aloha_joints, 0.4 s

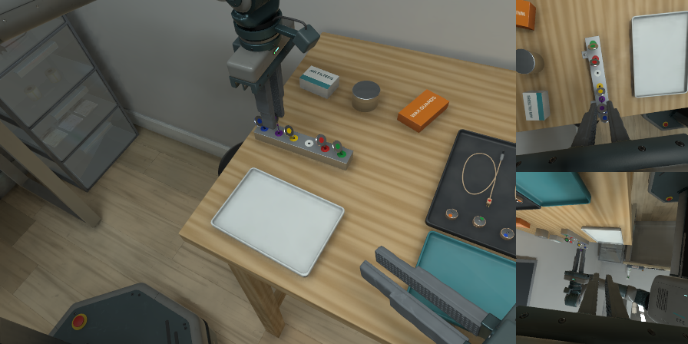R joints 88 34 -112 57 -1 89 70, 649 -135 150, -41 89 -21, -91 -42 0, 14. L joints 80 39 -77 101 -96 98 15, 616 213 66, -1 0 -100, -71 -70 0, 21. Torso joints 624. Camera 538 -269 572, 3 59 -81, 96 -25 -15
[1.400, 0.685, -1.348, 1.757, -1.680, 1.711, 0.257, 0.16, 1.541, 0.590, -1.949, 1.001, -0.017, 1.549, 1.215, 0.11, 0.624]

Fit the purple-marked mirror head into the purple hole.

[1.388, 0.685, -1.353, 1.757, -1.691, 1.700, 0.256, 0.00, 1.540, 0.590, -1.949, 1.001, -0.017, 1.549, 1.215, 0.11, 0.624]
